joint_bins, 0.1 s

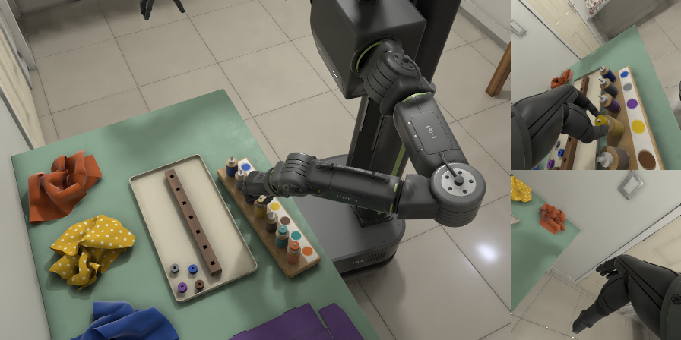R joints -19 127 22 120 90 -46 55, 494 -281 248, 0 0 -100, 100 0 0, 81, tips 13 -10 103, 18 89 104, 3 90 105, -11 90 102, -24 88 86. L joints 112 91 -122 129 93 -46 -16, 391 279 96, 0 0 -100, -64 77 0, 8, tips 13 -24 104, 13 -51 105, 6 -38 53, -8 -36 47, -18 -35 43. Torso joints 613. Base. Camera 594 910 1065, -18 -58 -79, -96 29 0

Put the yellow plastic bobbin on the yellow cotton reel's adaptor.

128 128 128 128 128 128 128 255 128 128 128 128 128 128 128 128 128 128 128 128 128 128 128 128 128 128 127 130 128 125 27 128 130 128 128 126 128 128 128 128 128 128 128 128 128 128 128 128 128 128
